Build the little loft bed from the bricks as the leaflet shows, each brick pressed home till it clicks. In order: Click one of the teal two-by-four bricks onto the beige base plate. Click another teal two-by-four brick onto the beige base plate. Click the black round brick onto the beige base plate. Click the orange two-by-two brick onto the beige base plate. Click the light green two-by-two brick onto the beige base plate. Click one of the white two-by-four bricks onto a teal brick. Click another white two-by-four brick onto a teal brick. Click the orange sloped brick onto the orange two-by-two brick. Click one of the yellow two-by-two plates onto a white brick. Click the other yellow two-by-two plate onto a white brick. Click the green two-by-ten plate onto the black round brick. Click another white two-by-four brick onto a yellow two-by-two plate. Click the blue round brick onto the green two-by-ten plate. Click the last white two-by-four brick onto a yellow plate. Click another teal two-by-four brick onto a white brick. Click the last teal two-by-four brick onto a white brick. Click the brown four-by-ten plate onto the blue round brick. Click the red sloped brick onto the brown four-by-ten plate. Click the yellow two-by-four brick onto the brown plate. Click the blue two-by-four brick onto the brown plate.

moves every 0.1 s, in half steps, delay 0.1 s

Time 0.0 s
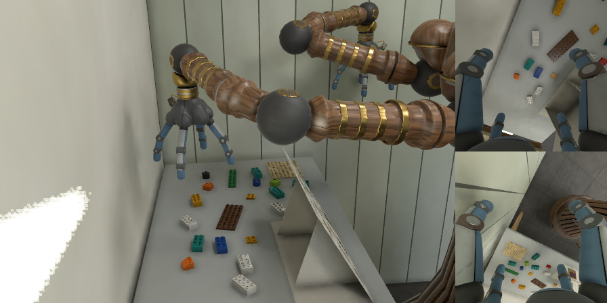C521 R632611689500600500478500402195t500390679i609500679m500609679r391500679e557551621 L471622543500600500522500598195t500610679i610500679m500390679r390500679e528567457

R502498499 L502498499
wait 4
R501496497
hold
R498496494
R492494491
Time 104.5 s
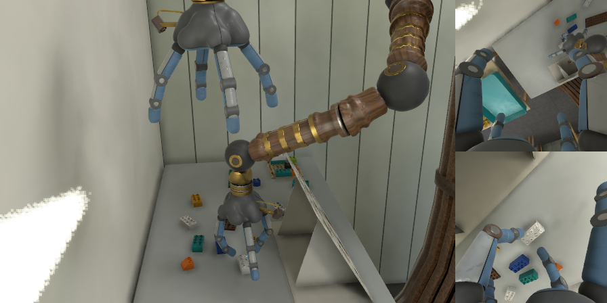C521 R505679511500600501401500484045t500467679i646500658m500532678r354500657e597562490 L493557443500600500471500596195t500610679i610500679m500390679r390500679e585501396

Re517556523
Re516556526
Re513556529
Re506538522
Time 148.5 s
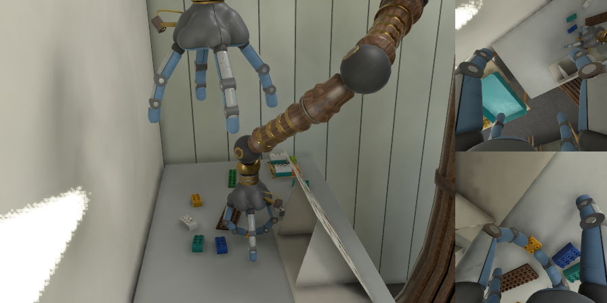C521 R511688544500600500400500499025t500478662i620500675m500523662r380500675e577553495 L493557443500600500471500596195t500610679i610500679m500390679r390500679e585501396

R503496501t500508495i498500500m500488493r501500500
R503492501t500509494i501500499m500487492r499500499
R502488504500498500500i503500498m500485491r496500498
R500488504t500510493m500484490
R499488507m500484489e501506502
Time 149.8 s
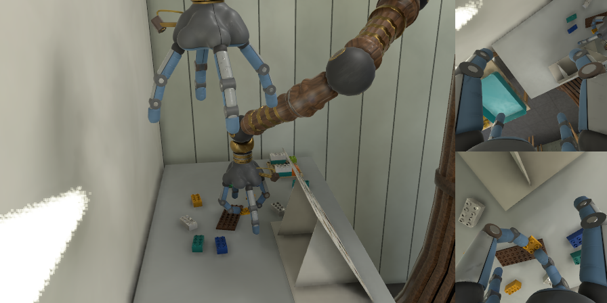C521 R507679567500600500404500471025t500479663i618500676m500523663r382500676e569555501 L493557443500600500471500596195t500610679i610500679m500390679r390500679e585501396

R517484600502464499500e475538538
R525484598500464500500e478538539
R533488595500464500500
R541492594500464500500
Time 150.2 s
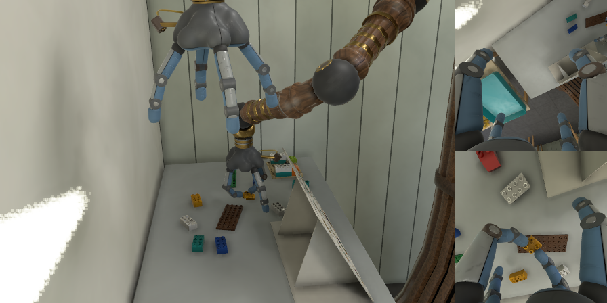C521 R510675588500600500416500446025t500479663i616500677m500523663r384500676e564564509 L493557443500600500471500596195t500610679i610500679m500390679r390500679e585501395

R544492592501464502500
R550494589501464502500e498552543
R554498590500464500500e500558548
R556502589500464500500e500558553
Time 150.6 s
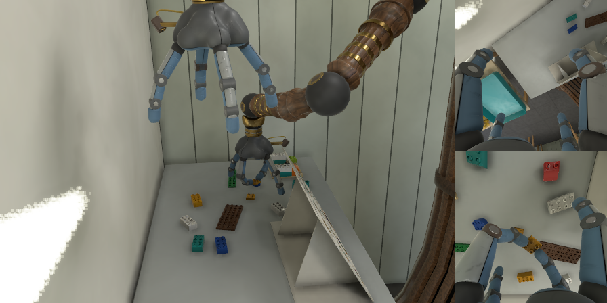C521 R519673609500600500434500425025t500479663i616500677m500523663r384500676e562574518 L493557443500600500471500596195t500610679i610500679m500390679r390500679e585501395

R558504588500464500500e501558555
R560506587500464500500e504560557
R560506587500464500500e509562562
R560506587500464500500e513560567
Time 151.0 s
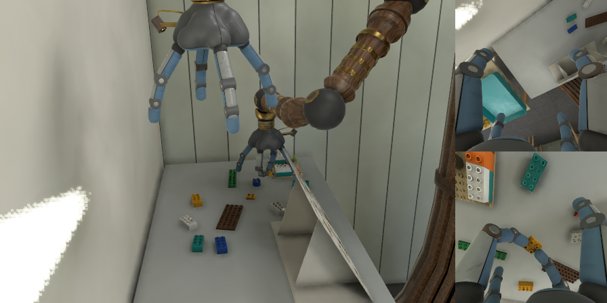C521 R532674628500600500458500409025t500479663i616500677m500523663r384500676e562587530 L493557443500600500471500596195t500610679i610500679m500390679r390500679e585501396

R557506586501464502500e516558569
R556508584501464502500e519558570
R556508584500464500500e523556573
R550510576500468500500
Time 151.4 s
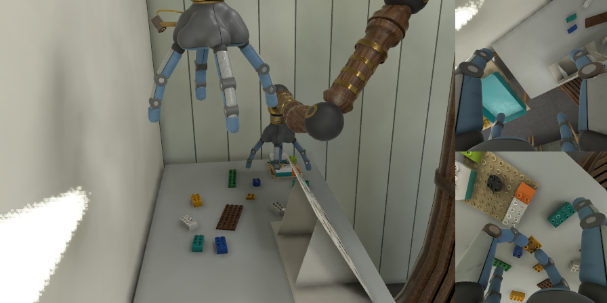C521 R544676647500600500485500401025t500479663i616500677m500523663r384500676e566600546 L493557444500600500471500596195t500610679i610500679m500390679r390500679e585501396

R539512561501474502500e500520553
R525512541501484502500e483498530
R513506518502494499500e486494513
R506504504502496499500e497498499
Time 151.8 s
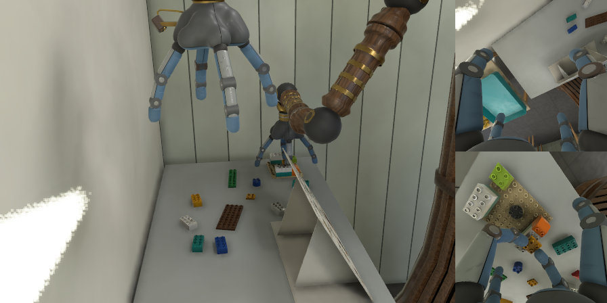C521 R552679661499600499505500400025t500479663i616500677m500523663r384500676e567606558 L493556444500600500471500596195t500610679i610500679m500390679r390500679e585501396

Re501500497
R502500499
hold
hold
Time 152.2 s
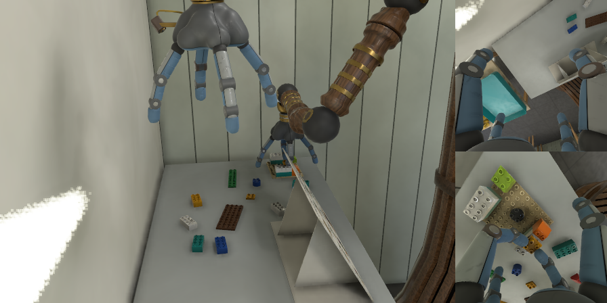C521 R553679661500600500507500400025t500479663i616500677m500523663r384500676e566606558 L493557444500600500471500596195t500610679i610500679m500390679r390500679e585501396

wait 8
R502500499
hold
R502498499
hold
hold
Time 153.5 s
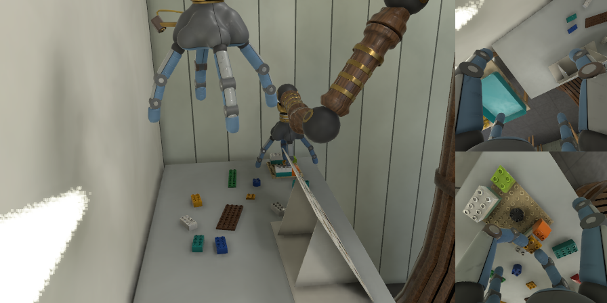C521 R553679661500600500507500400025t500479663i616500677m500523663r384500676e566606558 L493557444500600500471500596195t500610679i610500679m500390679r390500679e585501396

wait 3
R504500498
R505504497501502502500
R504504498
R502504499
R502506499
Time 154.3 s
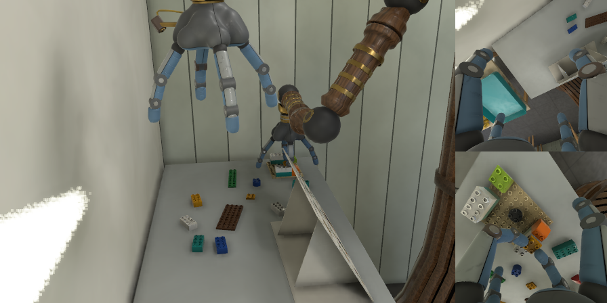C521 R553680661499600501506501400025t500479663i616500677m500523663r384500676e567606558 L493557444500600500471500596195t500610679i610500679m500390679r390500679e585501396

R503506501
R503504501
hold
hold
hold
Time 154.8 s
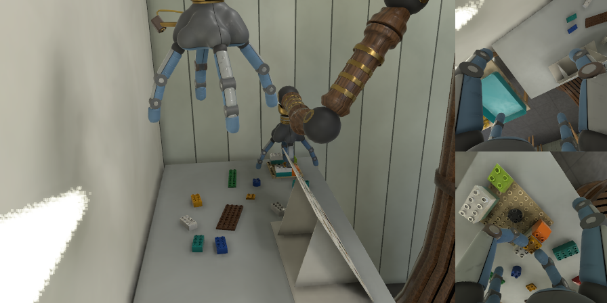C521 R553681661499600501506501400025t500479663i616500677m500523663r384500676e567606558 L493557444500600500471500596195t500610679i610500679m500390679r390500679e585501396

R502502499
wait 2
R503506501
R503510501
R503514501
R503520501
R502518499
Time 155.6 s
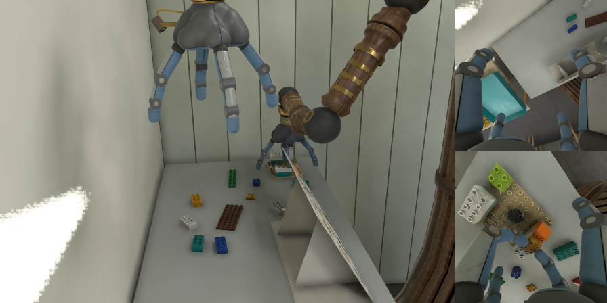C521 R553682661499600501506501400025t500479663i616500677m500523663r384500676e567606558 L493557443500600500471500596195t500610679i610500679m500390679r390500679e585501396

R502520499
R502520499498500501500
hold
hold
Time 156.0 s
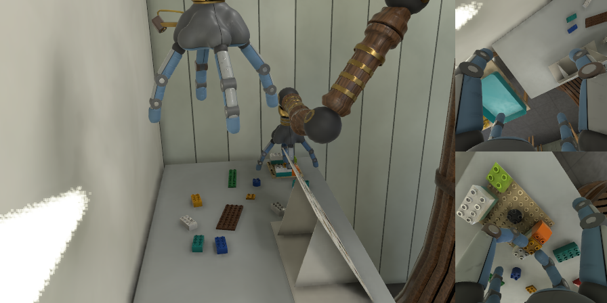C521 R553683661499600501506501400026t500478661i616500677m500523661r384500676e567606558 L493557443500600500471500596195t500610679i610500679m500390679r390500679e585501396

R503510501t500507496m500489494
R502504499t500500501m500499500
R502502499t500499500m500501500
R503500501t500498500m500502500
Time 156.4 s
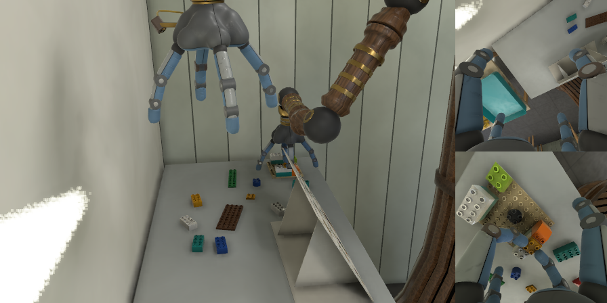C521 R553683661499600501506501400026t500478661i616500677m500523661r384500676e567606558 L493557443500600500471500596195t500610679i610500679m500390679r390500679e585502396

R503494501t500497500m500503500
R502486499t500497500m500503500e504500498
R502480499t500494501i512500494m500505501r488500494
R502480499t500494501i517500491m500505501r483500491
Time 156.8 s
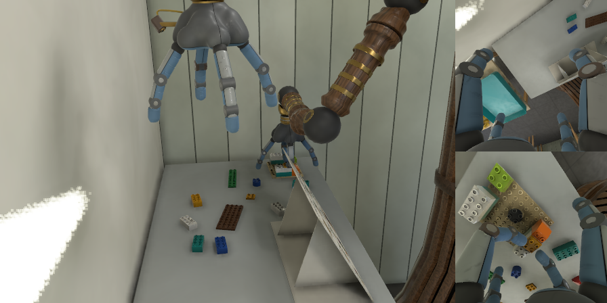C521 R553681661499600500506500400032t500475661i616500677m500526661r383500676e567606558 L493556444500600500471500596195t500610679i610500679m500390679r390500679e585501396

R498484496499500498500i517500490m500504501r483500490
R495486494i516500489r484500489
R486486484500502500500i513500490r487500490
R475484470500504500500i510500492r490500493
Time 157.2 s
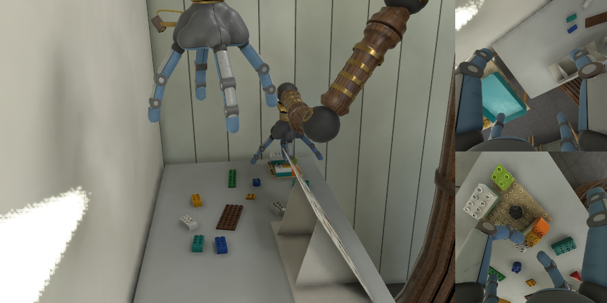C521 R552678659500600500506500400042t500469662i638500664m500531662r362500664e566605557 L493557444500600500471500596195t500610679i610500679m500390679r390500679e585501396

R459484448500508500500
R442488432500510500500r497500498e490466441
R435496424500512500500e494466439
R434504423499512498500i501500499e493464442
